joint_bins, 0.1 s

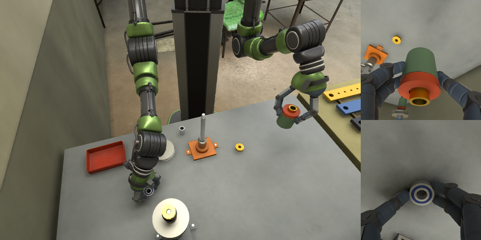R joints -16 35 46 -32 -53 -124, 700 -96 17, 0 0 -100, -90 44 0, 33, tips 0 -25 146, 12 25 147, -12 24 147. L joints 23 -3 133 -6 -86 -141, 472 352 232, 32 -21 -92, 56 83 0, 40, tips 0 29 145, 12 -29 146, -12 -28 146. Torso joints 730. Base. Camera 951 104 776, -61 -14 -78, -15 99 -6

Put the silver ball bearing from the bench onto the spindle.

128 127 131 129 126 127 32 128 131 127 128 126 128 128 126 128 128 128 128 128 128 128 51 128 128 128 128 128 128 128 128 128 128 128 128 128
